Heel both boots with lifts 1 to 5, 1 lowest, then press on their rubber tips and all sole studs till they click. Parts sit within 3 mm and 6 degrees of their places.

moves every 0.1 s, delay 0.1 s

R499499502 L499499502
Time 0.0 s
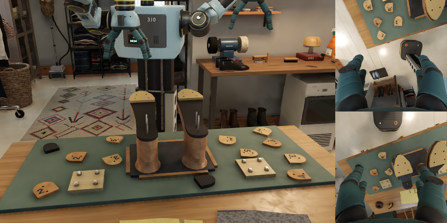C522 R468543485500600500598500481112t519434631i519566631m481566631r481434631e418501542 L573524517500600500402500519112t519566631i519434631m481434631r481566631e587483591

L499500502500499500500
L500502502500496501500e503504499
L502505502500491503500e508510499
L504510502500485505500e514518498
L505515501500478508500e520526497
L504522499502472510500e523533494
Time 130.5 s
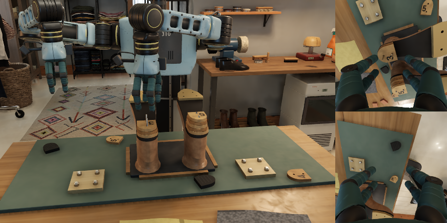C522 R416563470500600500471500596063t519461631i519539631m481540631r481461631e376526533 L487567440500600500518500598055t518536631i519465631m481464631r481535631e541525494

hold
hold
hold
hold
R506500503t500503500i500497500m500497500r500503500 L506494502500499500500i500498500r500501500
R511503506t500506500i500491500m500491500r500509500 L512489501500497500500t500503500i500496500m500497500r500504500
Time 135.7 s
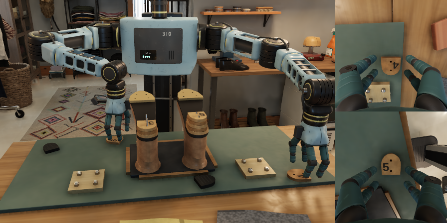C522 R457613485500600500520500598057t519463631i519537631m481537631r481463631e389541516 L598613430500600500508500400060t518538631i519462631m481462631r481538631e592546506

R499513501t500512500i500488500m500488500r500512500 L499513502t500488500i500512500m500512500r500488500
Rt500512500m500488500 Li500512500r500488500
Rt500512500i500488500m500488500r500512500 Lt500488500i500512500m500512500r500488500
Rt500501500i500498500m500499500r500502500 Lt500499499i500507500m500512500r500499500
R499504500t500503499i500493498m500498499r500504499 Li500505500
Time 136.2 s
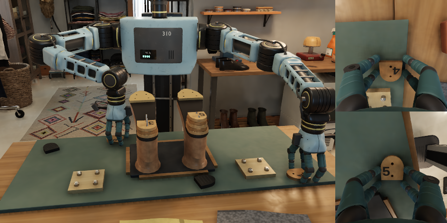C522 R457617486500600500520500598045t519472631i519533632m481529631r481470631e389544516 L598618430500600500508500400046t518531632i519470631m481465631r481533631e591548505

Rt500505498i500488497m500494498r500506498 Lt500499499i500505500m500501499r500500499
Lt500495499i500504499m500505499r500494499
Rt500507499i500486498m500493499r500508499 Lt500492499i500507498m500509498r500488498
Rm500496499r500506499 Lt500493499r500489498
L499503500500500500500
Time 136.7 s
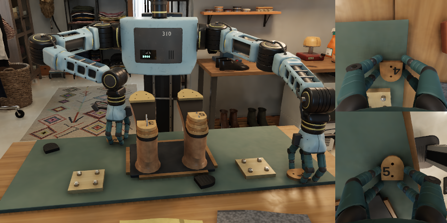C522 R457618486500600500520500598045t519472630i519533631m481521630r481476630e389544516 L598618430500600500508500400035t518527631i519476631m481467631r481532631e590549505

hold
Rt500508499i500485498m500498500r500502500
L499502501m500509499
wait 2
R499500500500500500500 L499500500500500500500
hold
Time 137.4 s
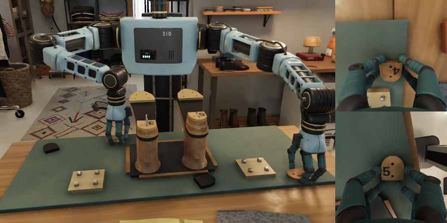C522 R457618485499600500520500598044t519473631i519533631m481518629r481481629e389544516 L598618430500600500508500400026t518523630i519481629m481467631r481532631e590549505

hold
Lt500499500i500502500m500510499r500490499
Lr500489499
R500501501
R499503501500500499500 L499500502
R499504501
hold
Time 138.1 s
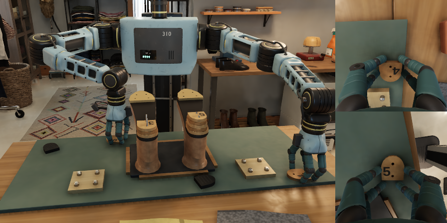C522 R456618485499600500520500598044t519474631i519533631m481517629r481481629e389544516 L598618430500600500508500400023t518522630i519483629m481467631r481531631e590548505

R499501501 Lr500489498
R499495501 L499500501
R499487501
R499479501
R500478501
R500485502
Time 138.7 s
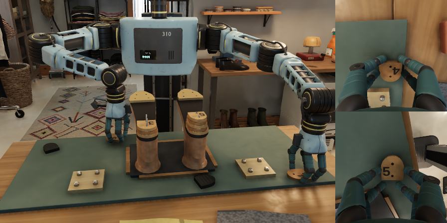C522 R456614485500600500520500598044t519473631i519533631m481517629r481481629e388542517 L598618430500600500508500400023t518522630i519483629m481467631r481530631e591548505

hold
hold
hold
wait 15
L499492502
L497482502500498500500
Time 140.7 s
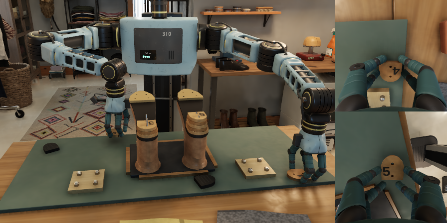C522 R456611486500600500520500598044t519473631i519533631m481517629r481481629e388541517 L598618430500600500508500400023t518522630i519483629m481467631r481530631e591548505

L491465502500494500500
L482451503500488500500
L468441504500482500500
L455437506500477500500
L442440506500472500500
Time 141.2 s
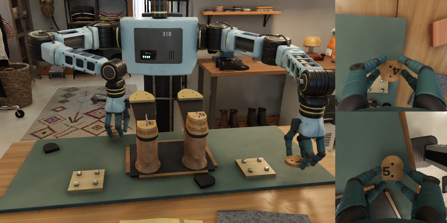C522 R457611486500600500520500598044t519473631i519533631m481517629r481481629e388541517 L593603430500600500520500402022t518522630i519483629m481467631r481530631e594542507

L435446507501469500500
L429453507501467500500
L425458507501466500500
L422463508500465500500
L420467508500465501500
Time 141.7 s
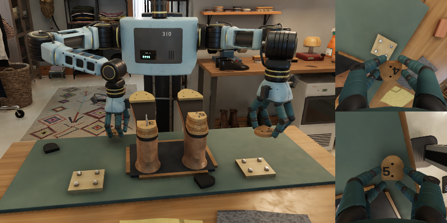C522 R456611485500600500520500598044t519473631i519533631m481517629r481481629e388541517 L570583432500600499556499417022t518522630i519483629m481467631r481530631e591534505

L419471508500464501500
L418474508501465501500
L418479508501465501500e449485481
L417482508500466501500
L417486509500468500500
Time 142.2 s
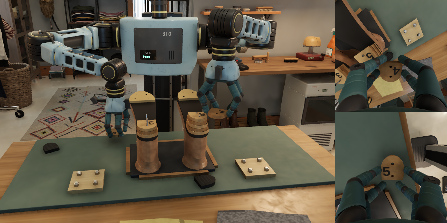C522 R456611486500600500520500598044t519473631i519533631m481517629r481481629e388541517 L535570435501600500590499457022t518522630i519483629m481467631r481530631e575528497

L417489509500470500500
L422495509500474501500
L428500507499478501500
L443507506499484501500
L459511505499489501500
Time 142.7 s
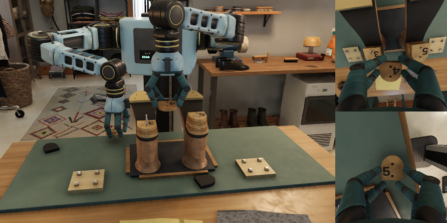C522 R456611486500600500520500598044t519473631i519533631m481517629r481481629e388541517 L497565438501600501600499504022t518522630i519483629m481467631r481530631e548525493

L477512503
L490510502
L498507501
hold
L502501502500500500500
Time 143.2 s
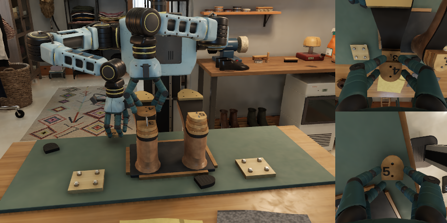C522 R456611486500600500520500598044t519473631i519533631m481517629r481481629e388541517 L485569439500600500599500513022t518522630i519483629m481467631r481530631e537526494

hold
L501499502
hold
hold
hold
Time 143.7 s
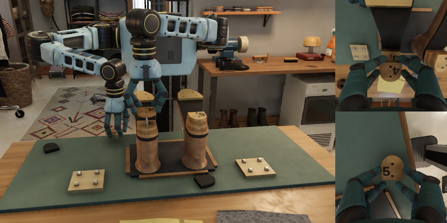C522 R456611486500600500520500598044t519473631i519533631m481517629r481481629e388541517 L485570439500600500599500513022t518522630i519483629m481467631r481530631e537527494

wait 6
L501500505
L501502508
L501505510
L502508508
L502510506
L501511503
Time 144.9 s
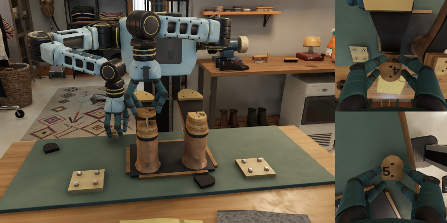C522 R456611486500600500520500598044t519473631i519533631m481517629r481481629e388541517 L485571441500600500599500513022t518522630i519483629m481467631r481530631e540527493

L501508502
hold
Rt500509498
hold
hold
hold
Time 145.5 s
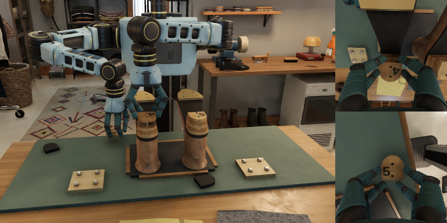C522 R456611486500600500520500598044t519473631i519533631m481517629r481481629e388541517 L485574442500600500599500513022t518522630i519483629m481467631r481530631e542529493

hold
L502500501
L503500501
hold
Lm500511498
Lm500511498
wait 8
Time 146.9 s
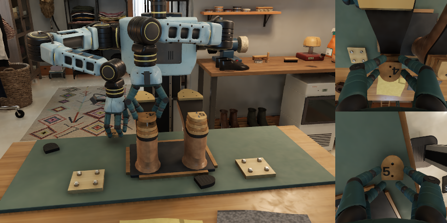C522 R456611486500600500520500598044t519473631i519533631m481517629r481481629e388541517 L486574441500600500599500513022t518522630i519483629m481466631r481529631e542529493

L502503502
L502506502
L502510502
L502510501r500491498
L502509501t500504501i500495501m500508499r500495499
R501498501 Lt500510501i500487502m500502500r500502500
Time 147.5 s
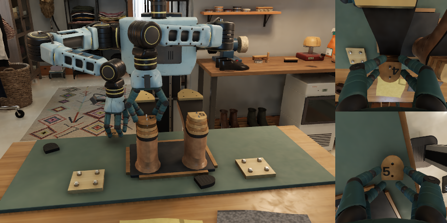C522 R456611486500600500520500598044t519473631i519533631m481517629r481481629e388541517 L486577441500600500599500513022t518522630i519483629m481466631r481529631e543530493

R500493503500499500500 L501496502t500514501i500481502m500498500r500507500
R499485505500497500500 L501485502500502500500t500507500i500488501m500502500r500503500
R497471510500490500500 L502471502500510500500t500507500i500489500m500497500r500507500
R496456513500482500500 L503462501500521500500
R496440514500471500500 L508459499500534500500r500504500
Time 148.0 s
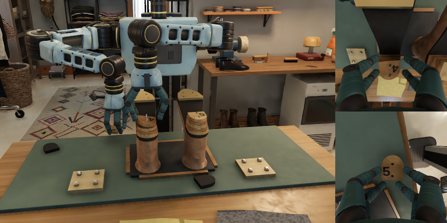C522 R456606487500600500517500599044t519473631i519533631m481517629r481481629e387539518 L486575441500600501600500510051t518534631i519467631m481465631r481534631e542529493

R498431512500461500500e495471508 L512462496500544500500
R504426504500454500500 L519470493500550500500
R512428494500449500500 L524478490500553500500
R522436481501448501500 L528487489500553500500
R530446469501447501500 L529492488500553500500
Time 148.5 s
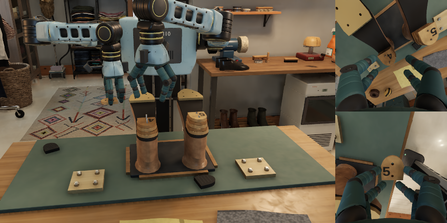C522 R455578490501600499462501592044t519473631i519533631m481517629r481481629e385528521 L491560439500600501587500450059t518537631i519462631m481462631r481537631e541522494

R537461457500447501500 L529496488499553500500
R541475448500447500500 L529498488499554500500
R543490442500448500500 L528500489499554500500
R543501439499450499500 L528501490500554500500
R539510442499457499500 L528503490500553500500
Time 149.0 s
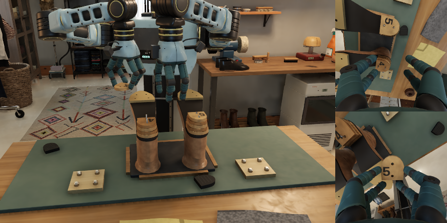C522 R468563474500600501411499546044t519473631i519533631m481517629r481481629e405523508 L502558434500600500532500405059t518537631i519462631m481462631r481537631e546522494

R534515449498465499500 L528505490500553500500
R525516460498475500500 L527509489499553500500
R518515470498484500500 L527512489499553500500
R511511481498492500500 L526517490499553500500
R506507489 L525524490500552499500
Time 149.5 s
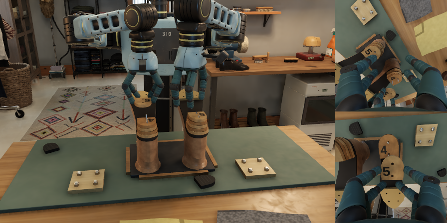C522 R483568450500600502400500490044t519473631i519533631m481517629r481481629e429526502 L515561427500600500448500415059t518537631i519462631m481462631r481537631e551523493

R503504495 L523536491500547499500
L522548492499539500500
L517561494499525500500
R499499501 L512570496
L507572499500504500500
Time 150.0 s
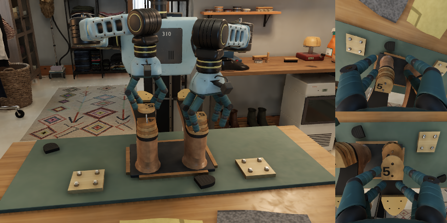C522 R485570447500600501401500488044t519473631i519533631m481517629r481481629e433527501 L525577423500600500407500463059t518537631i519462631m481462631r481537631e558531492

L503567501
L500554502
L500540502
L500526502
L500516502
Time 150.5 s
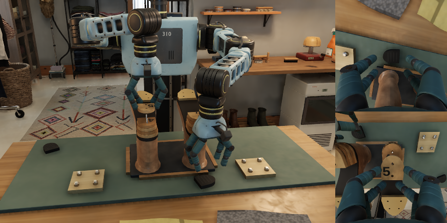C522 R485570447500600500401500488044t519473631i519533631m481517629r481481629e432527501 L527604422500600500406500467059t518537631i519462631m481462631r481537631e559544492

L499507502
hold
hold
hold
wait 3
L499499503
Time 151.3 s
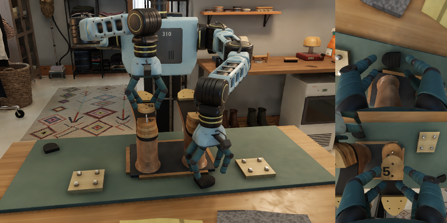C522 R485570447500600500401500488044t519473631i519533631m481517629r481481629e432527501 L527609422500600500406500466059t518537631i519462631m481462631r481537631e558546492

L498499503
hold
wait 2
R500500496 L499503502t500499500i500502500m500502500r500498500
R501502491 L499509502i500501500m500501500r500499500
R501506488 L499517502
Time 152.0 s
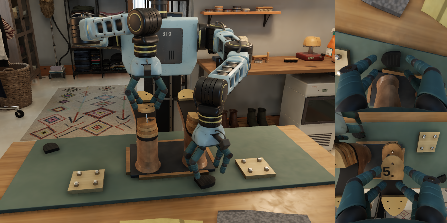C522 R485570447500600500401500488044t519473631i519533631m481517629r481481629e433527501 L527609422500600500406500466059t518537631i519462631m481462631r481537631e558546492

R501509489 L500522502
R501511493 L500522502
R500511498 L500518503
L499510503
R499503502
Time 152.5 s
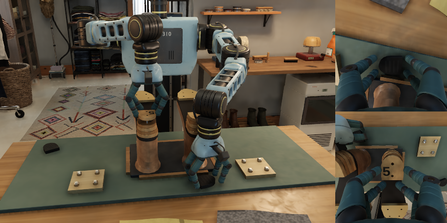C522 R486573442500600501401500488044t519473631i519533631m481517629r481481629e438528501 L526616422500600500406500466057t518537631i519463631m481463631r481537631e556550492

Ri499486498
Lt500494500i500506500m500506500r500494500
Lt500488500i500512500m500512500r500488500
Lt500488500
R499500501 L500503502t500490500i500512500m500512500r500489500
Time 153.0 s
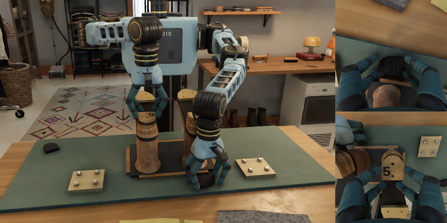C522 R486574442500600500401500488044t519473631i519533631m481517629r481481629e438529501 L526618422500600500406500467051t518533631i519465631m481464631r481534631e555550492

Lt500499500i500505500m500501500r500498500
Lt500499499i500502499m500502499r500498499
Lt500495498i500507498m500508498r500493498
Lt500492498i500511497m500512497r500489497
Lt500493499i500511498m500513498r500489498
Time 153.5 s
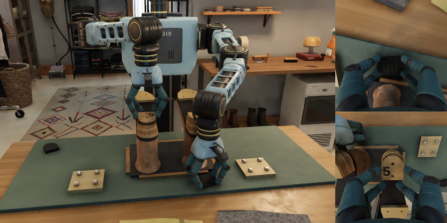C522 R486574442500600500401500488044t519473631i519533631m481517629r481481629e438529501 L526618422500600500406500467039t518526631i519471631m481466631r481529631e555550492

Lm500512498
hold
hold
L500501502
L500496502
L500489501
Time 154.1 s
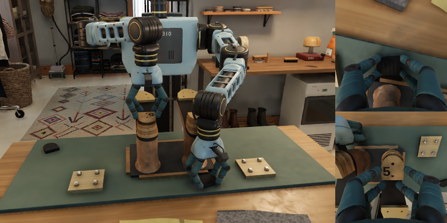C522 R486574442500600500401500488044t519473631i519533631m481517629r481481629e438529501 L526618422500600500406500466037t518525631i519472631m481467631r481527631e555550492

L500481502
L499475503
L499480503
hold
hold
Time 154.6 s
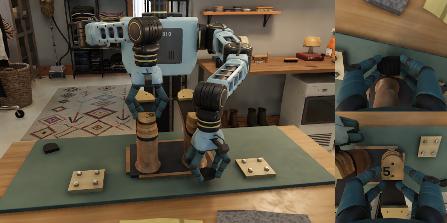C522 R486574442500600500401500488044t519473631i519533631m481517629r481481629e438529501 L526612422500600500406500467036t518525631i519473631m481468631r481527631e558547492

hold
R499502502t500509497i499483497m500498499r500502499 L500492501t500493498i500511498m500514498r500489498
R499505502t500508498i499486498m500497499r500503499 L500483500t500491498i500514497m500516497r500486497
R499506502t500503500i500495500m500499500r500501500 L501467498m500516497
Rt500499501i500501500m500502501r500498501 L502454497r500485496
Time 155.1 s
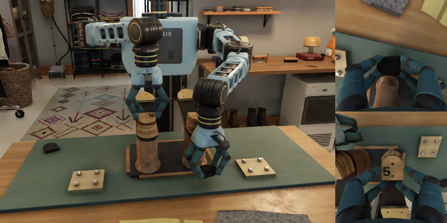C522 R486575442500600500401500488044t519474631i519533631m481516629r481482629e438529501 L526608422500600500406500466035t518525631i519474631m481468631r481527631e558546492

R499496502t500497500i500503500m500505501r500495501 L504439497m500516497
R497488503t500495500i500505500m500507501r500493501 L506429501
R487479507t500491499i500508499m500515501r500486501 L512426512
R472474513t500494500i500504500m500514501r500487501 L520429525
R454474520t500497500i500499500m500512501r500490501 L528440541
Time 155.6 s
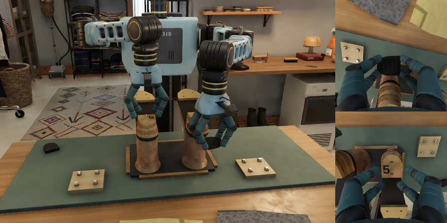C522 R485574442500600500401500488052t519469631i519537632m481521630r481478630e437528501 L528587420499600500406499466035t518525631i519474631m481468631r481527631e559534492

R440478526i500495500r500494501 L533451552
R431482529 L537464562
R428485530 L538473565
R427488531r500499500 L537482563
R427490531e440499533 L533489557
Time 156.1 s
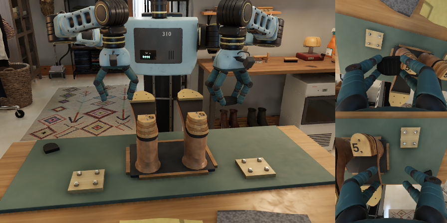C522 R464564450500600499401500488056t519464631i519536631m481534631r481466631e409525506 L541564439500600498406499466035t518525631i519474631m481468631r481527631e586528503

R427492530 L526497545
R428494529 L518504533
R433497527 L510508519
R441500524 L504509510
R454503519 L501506504
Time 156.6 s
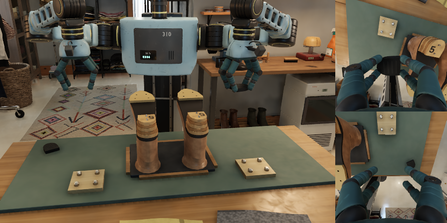C522 R431560464500600499401500488055t519464631i519536631m481535631r481465631e384526522 L553561459500600499406499466035t518525631i519474631m481468631r481527631e601530515

R466506515
R479507510
R489506506
R496504503 L500500501
hold
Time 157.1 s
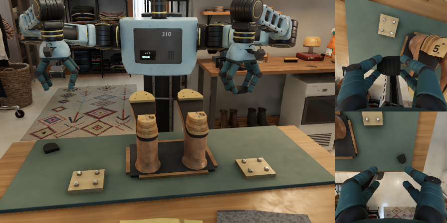C522 R416563470500600500401500488055t519464631i519536631m481535631r481465631e376529531 L553563460500600500406500466035t518525631i519474631m481468631r481527631e602531515

hold
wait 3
L501500501
R501499501
hold
hold
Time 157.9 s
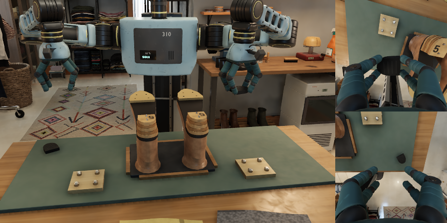C522 R416563470500600500401500488055t519464631i519536631m481535631r481465631e376529532 L554563460500600500406500466035t518525631i519474631m481468631r481527631e602531515

hold
B500500501
B500500511
B500500528
B500500547
B501500557
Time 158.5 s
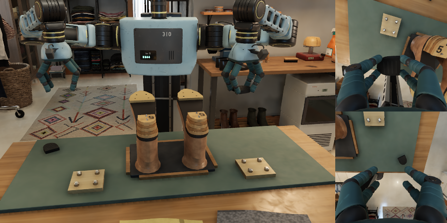C522 R418563468500600500401500486055t519464631i519536631m481535631r481465631e378529528 L556563461500600500406500465035t518525631i519474631m481468631r481527631e604531519

L502500501 B501500556
B500500545
B500500527
hold
hold
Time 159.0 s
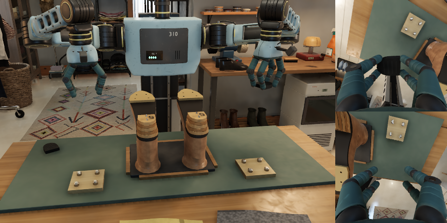C522 R440563457499600500405500469055t519464631i519536631m481535631r481465631e389529509 L577564474499600500414499449035t518525631i519474631m481468631r481527631e613531538

hold
hold
hold
hold
R495501504500501500500m500501500r500499500 L496496499
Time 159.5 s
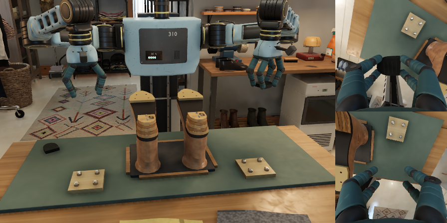C522 R440563457500600500405500468055t519464631i519536631m481535631r481465631e389529509 L577563474500600500414500448035t518525631i519474631m481468631r481527631e613531538

R488504506500504500500t500499500i500501500m500502500 L490492495500503500500
R481511508500515500500 L479491489500513500500
R476517509500528500500r500499500 L470493483500525500500
R474523510500540500500 L463496479500537500500
R473525510500548500500 L460498477499545500500e474489471
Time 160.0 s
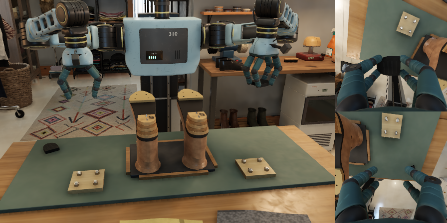C522 R436565458500600500403500477056t519464631i519536631m481536631r481464631e385531513 L573561472500600500410500455035t518525631i519474631m481468631r481527631e610529533

R474526510500552500500 L461500478499549500500e473488473
R476524510500554500500 L463501479499550500500
R478523511500554500500 L465503480499551500500
R480522510500554500500 L466504480499551501500
R481522509500553500500 L466504480499551501500
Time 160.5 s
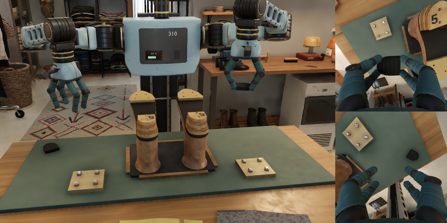C522 R424577462500600500417500555056t519464631i519536631m481536631r481464631e378535522 L555561461500600501404500529035t518525631i519474631m481468631r481527631e598526521

R481522508500553501500 L466504480499551501500
R481522508500553501500 L465506479499551500500
R481522509500554501500 L465508479499550500500
R481523509500554500500 L465509479499546500500
R480524509500554500500 L467510481499540500500
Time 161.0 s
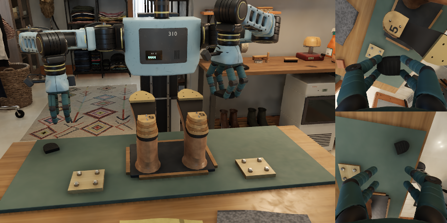C522 R416587466500600500481500598056t519464631i519536631m481536631r481464631e374538530 L539564451500600501451499587035t518525631i519474631m481468631r481527631e584527511

R480525509500553500500 L471511484499530500500
R479526510500553500500 L478511487499521500500
R480526510500550500500 L486510492
R481526509500545501500 L493507496
R484525508500534501500 L498504499
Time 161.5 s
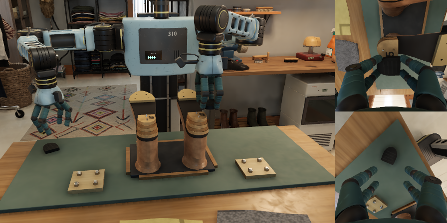C522 R407599469501600500557499582056t519464631i519536631m481536631r481464631e371540537 L527568444500600501492499600035t518525631i519474631m481468631r481527631e570528506

R487522507500524501500
R491516505500513500500 L501500501
R495511503
R498506502
hold
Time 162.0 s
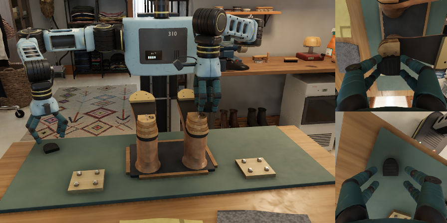C522 R401607471500600500582500558056t519464631i519536631m481536631r481464631e370541541 L527570443500600500493500600035t518525631i519474631m481468631r481527631e569529506

hold
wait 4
L502500502
R502499501
hold
hold
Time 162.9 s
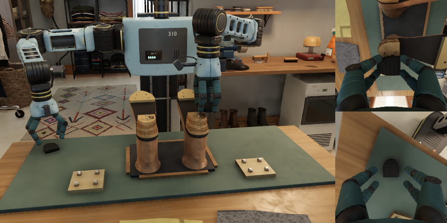C522 R401608471500600501582500557056t519464631i519536631m481536631r481464631e370541541 L527570443500600500492500600035t518525631i519474631m481468631r481527631e569529506

hold
R501503501t500501500i500498500m500498500r500502500 L495500501
R501509501i500499500m500499500r500501500 L489501501
R500517501 L484504501
R500523501 L484508501
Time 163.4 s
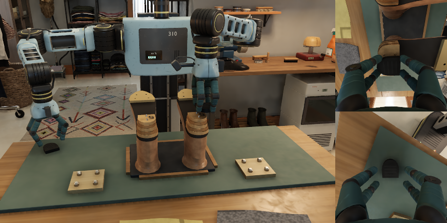C522 R401610471500600501582500557055t519464631i519536631m481536631r481465631e370541540 L525570443500600500492500600035t518525631i519474631m481468631r481527631e568529505

R500522501 L490510501
R501518501 L496510501
R502510502 L500507501
hold
hold
